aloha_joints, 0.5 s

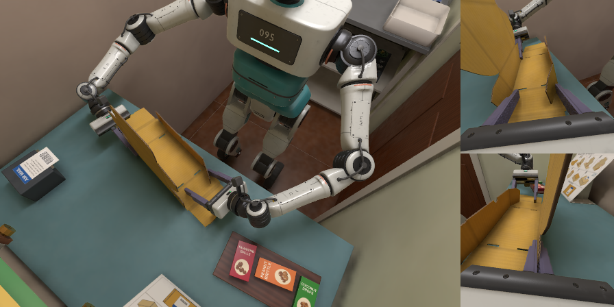R joints 54 49 -65 56 -46 70 -95, 560 -240 22, 15 84 -52, 98 -17 0, 2. L joints 58 33 -72 69 -53 59 -93, 519 24 30, -6 -87 -49, -98 14 -13, 96. Torso joints 336. Base. Camera 733 247 794, -42 -23 -88, -57 82 6
[1.005, 0.582, -1.264, 1.206, -0.922, 1.026, -1.620, 0.75, 0.948, 0.849, -1.132, 0.985, -0.810, 1.217, -1.664, 0.02, 0.336, 0.000, 0.000, 0.000]

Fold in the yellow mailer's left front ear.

[1.017, 0.492, -1.301, 1.236, -0.979, 0.932, -1.527, 0.75, 0.957, 0.839, -1.136, 0.972, -0.817, 1.239, -1.676, 0.00, 0.336, 0.000, 0.000, 0.000]
